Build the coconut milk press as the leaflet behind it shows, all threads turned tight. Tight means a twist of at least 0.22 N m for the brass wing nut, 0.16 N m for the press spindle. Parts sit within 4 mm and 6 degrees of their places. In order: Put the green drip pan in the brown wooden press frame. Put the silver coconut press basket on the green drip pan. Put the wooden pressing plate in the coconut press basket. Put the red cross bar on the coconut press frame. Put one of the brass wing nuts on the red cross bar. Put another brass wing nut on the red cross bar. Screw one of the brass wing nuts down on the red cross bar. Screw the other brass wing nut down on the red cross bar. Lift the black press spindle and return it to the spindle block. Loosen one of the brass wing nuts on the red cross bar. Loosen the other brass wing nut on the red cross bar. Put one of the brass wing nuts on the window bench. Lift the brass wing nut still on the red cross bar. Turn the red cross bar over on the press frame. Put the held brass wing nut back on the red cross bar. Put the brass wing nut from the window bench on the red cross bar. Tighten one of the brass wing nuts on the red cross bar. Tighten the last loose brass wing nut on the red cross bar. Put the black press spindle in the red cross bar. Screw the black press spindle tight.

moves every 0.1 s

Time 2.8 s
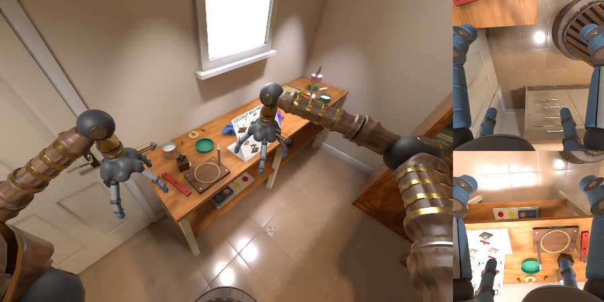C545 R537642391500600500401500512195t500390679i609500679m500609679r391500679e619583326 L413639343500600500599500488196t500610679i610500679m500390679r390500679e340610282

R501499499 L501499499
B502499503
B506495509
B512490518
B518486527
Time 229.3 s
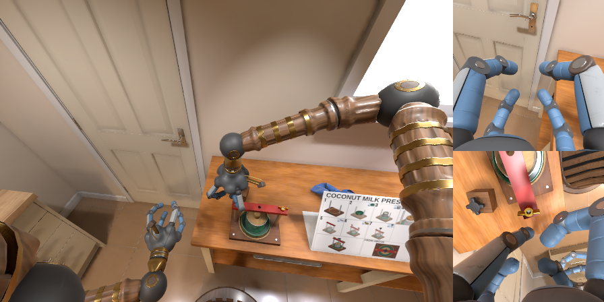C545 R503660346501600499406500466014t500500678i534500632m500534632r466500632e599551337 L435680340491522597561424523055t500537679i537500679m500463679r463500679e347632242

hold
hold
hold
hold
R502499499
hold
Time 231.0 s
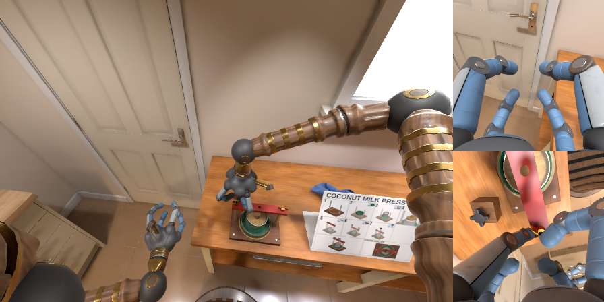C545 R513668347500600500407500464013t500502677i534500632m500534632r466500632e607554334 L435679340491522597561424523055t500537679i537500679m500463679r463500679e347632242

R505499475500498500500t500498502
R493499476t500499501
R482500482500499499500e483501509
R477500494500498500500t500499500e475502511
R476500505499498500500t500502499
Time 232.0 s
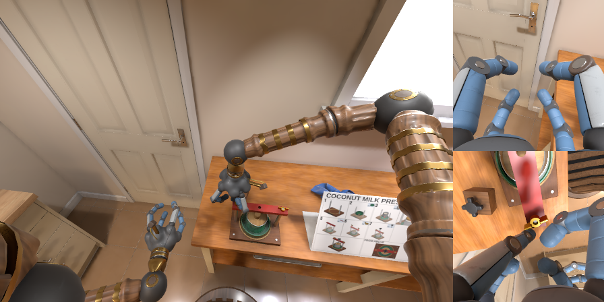C545 R507668348500600500409500458010t500504677i534500632m500534632r466500632e602556337 L435680340491522597561424523055t500537679i537500679m500463679r463500679e347632242

R526499494500498500500e519495491
R519499483t500496502
R509500475500498500500t500498501
R496500475
R485500480500498500500
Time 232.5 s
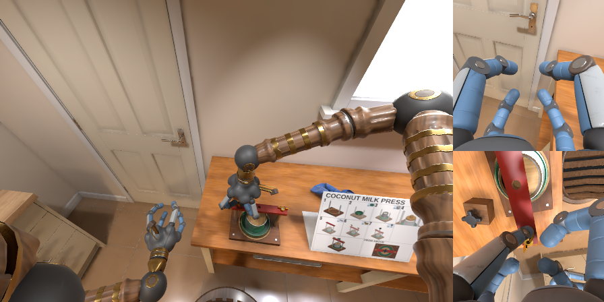C545 R513669340500600500411500455017t500498680i534500632m500534632r466500632e607555334 L434680340491522597561424523055t500537679i537500679m500463679r463500679e347632242

R478500490
R476500502500499500500t500503498e477503510
R482500514500498500500t500504498e480501508
R491499522t500504498
R504499524500498500500
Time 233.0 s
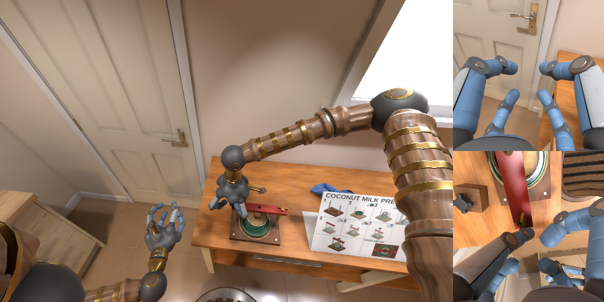C545 R503669343500600500412500452012t500502677i534500632m500534632r466500632e598557339 L435680340491522597561424523055t500537679i537500679m500463679r463500679e347633243

R516500521
R524500510501499501500t500497502
R526500497501498501500t500496503e521495490
R521500485t500495503e515494492
R512499477500498500500t500496502e509496495
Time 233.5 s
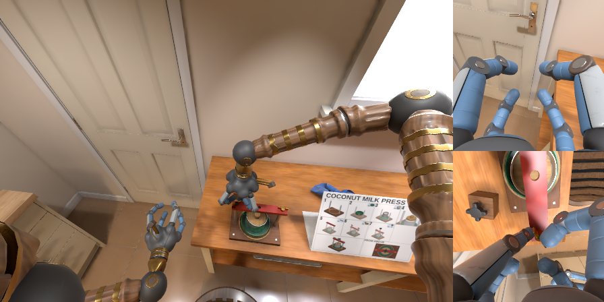C545 R513669346500600500414500449014t500501679i534500632m500534632r466500632e607554334 L435680340491522597561424523055t500537679i537500679m500463679r463500679e347632242

R499499474t500497501
R488500478500499500500
R480500488500498500500t500501499
R476500499t500503498
R480500511500498500500t500505497
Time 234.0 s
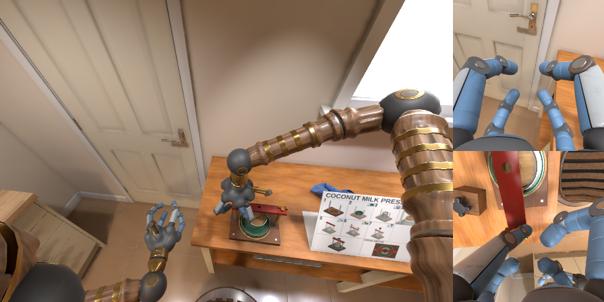C545 R506669338500600500415500447018t500496680i534500632m500534632r466500632e601556337 L435680340491522597561424523055t500537679i537500679m500463679r463500679e347632243

R487500521500498500500t500504498e487501505
R500499525500498500500t500503499e496499501
R513499523t500501500e510499496
R523500513501499501500t500498502e519498492
R527500501501498501500t500496502e523497490
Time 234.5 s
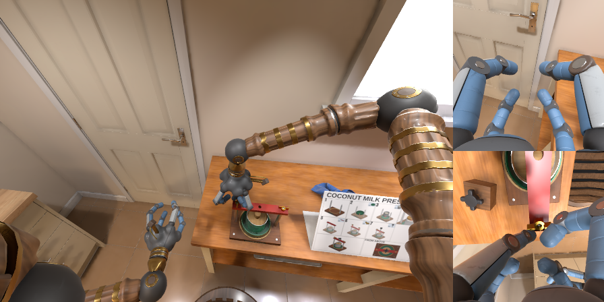C545 R508668348500600500417500444009t500505676i534500632m500534632r466500632e603555336 L435679340491522597561424523055t500537679i537500679m500463679r463500679e347632242

R523499489500498500500e517496492
R515500478500498500500
R502500474t500496502
R492499476500499500500
R492499486
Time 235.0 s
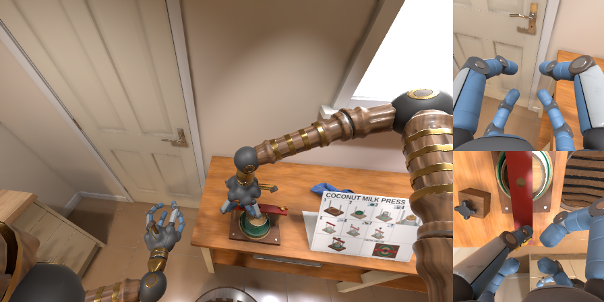C545 R512669339499600500419500441018t500497680i534500632m500534632r466500632e607554334 L434679340491522597561424523055t500537679i537500679m500463679r463500679e347632242

R497500495t500502499
Rt500503498
Rt500504498
R500499499t500504498
R489499498500499500500t500504498
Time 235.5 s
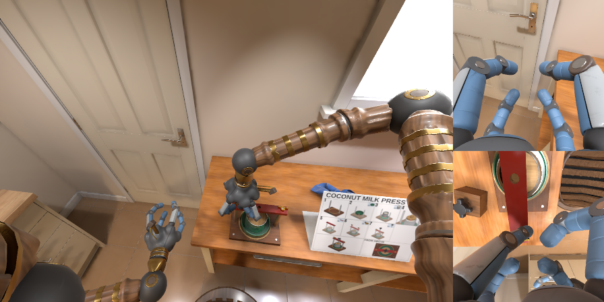C545 R511669338500600500419500441017t500498680i534500632m500534632r466500632e606555335 L435679340491522597561424523055t500537679i537500679m500463679r463500679e347632242

R479500500500498500500t500504498e477502510
R478500509500498500500t500505498
R484499518500498500500t500504498
R497499523501498500500t500502499
R510500523501500500500t500501499
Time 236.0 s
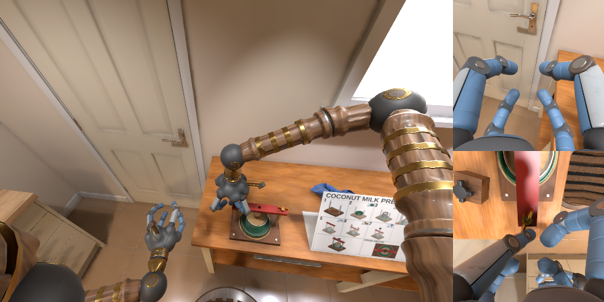C545 R504670345501600500422500438010t500505676i534500632m500534632r466500632e599557339 L435680340491522597561424523055t500537679i537500679m500463679r463500679e348633243

R517500516500507501500t500499501
R518500506500514501500t500497502e513498494
R516500499501516500500
R514499495501517500500t500497501
R511499491500517500500t500497501
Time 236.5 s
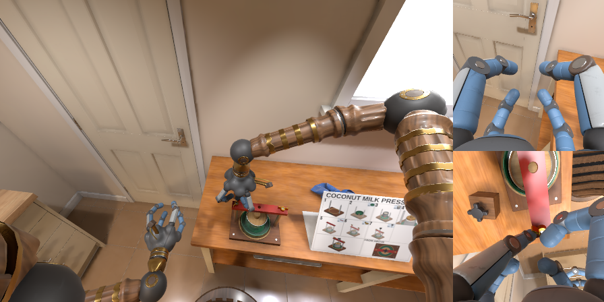C545 R511669348500600500409500459010t500505676i534500632m500534632r466500632e605555335 L435680340491522597561424523055t500537679i537500679m500463679r463500679e347632242

R510500489500517500500t500496502
R508500488500517500500t500492504
R506499487500517500500t500491505e504499498
R504500487499516499500t500490505e501499500
R503500486499515499500e501502500
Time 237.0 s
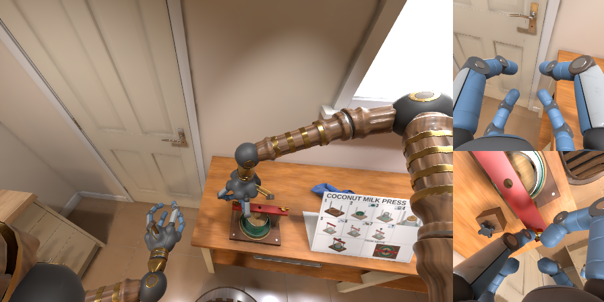C545 R514669345499600501401499488011t500504676i534500632m500534632r466500632e609556333 L435680340491522597561424523055t500537679i537500679m500463679r463500679e347632242

R503500487499509500500t500490505e500503500
hold
hold
hold
R503500493
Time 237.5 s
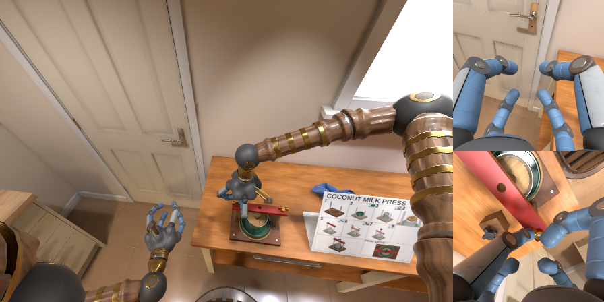C545 R514669344499600501400499499012t500503677i534500632m500534632r466500632e609556332 L435680339491522597561424523055t500537679i537500679m500463679r463500679e347632241

R502500497t500491505
R502499498t500491505
R501498500t500493504
R500493500t500495503
R499487500t500501500
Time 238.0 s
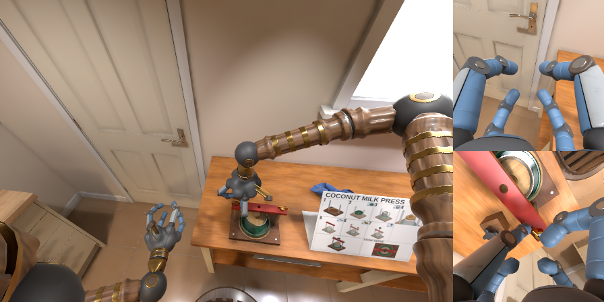C545 R514668345499600500400499499022t500492683i534500632m500534632r466500632e609556334 L435680340491522597561424523055t500537679i537500679m500463679r463500679e347632243

R500481500t500506497
R500478499t500507496e501484497
R501481498t500505497e501486497
R501486498
R501493499
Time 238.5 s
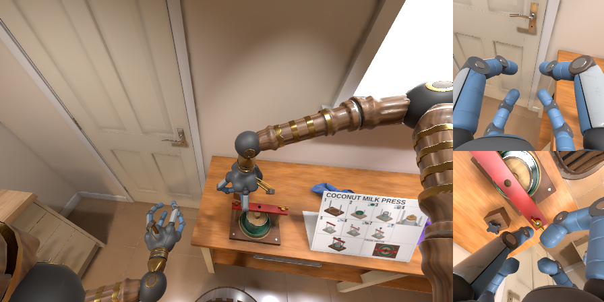C545 R514658345499600500400500499015t500499679i534500632m500534632r466500632e610549332 L435679340491522597561424523055t500537679i537500679m500463679r463500679e347632242

hold
hold
hold
hold
Rt500484506i504500513m500504513r496500513
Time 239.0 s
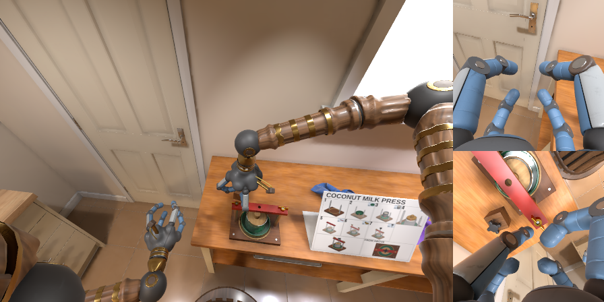C545 R514657345500600500400500499016t500499679i534500633m500534633r465500632e610549332 L435679340491522597561424523055t500537679i537500679m500463679r463500679e347632242

Rt500448513i524500537m500524537r476500537
Rt500420508i555500546m500555546r445500546
Rt500412495i569500532m500569532r431500532
Rt500442489
Rt500467489i527500499m501527499r473500499
